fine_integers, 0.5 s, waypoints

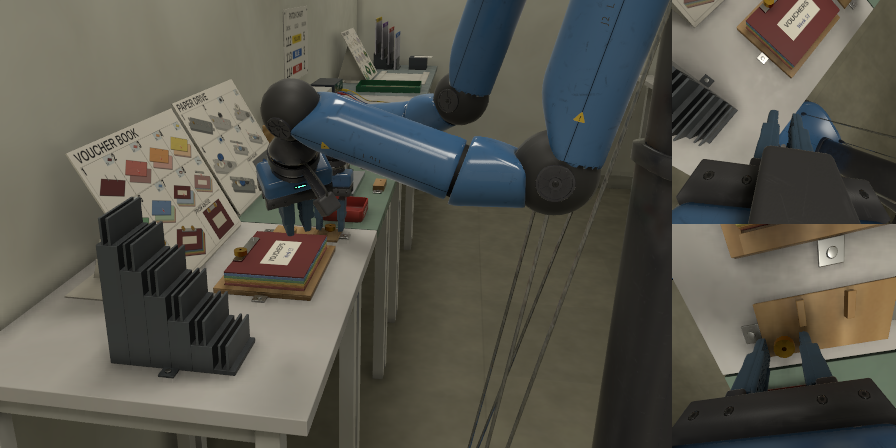R 386 -484 23, 0 0 -100, 98 -21 0, 38. L 445 -18 194, 0 -53 -85, -94 -28 18, 16. Base. Camera 415 933 533, -3 -94 -34, -100 3 0
38569,-48364,2256,-24441,-19729,33,3787,44532,-1772,19420,21618,-15297,4426,1552,0,0,0

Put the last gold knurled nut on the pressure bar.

38582,-48369,2224,-24446,-19736,30,0,44533,-1768,19419,21617,-15296,4427,1552,-1,0,0
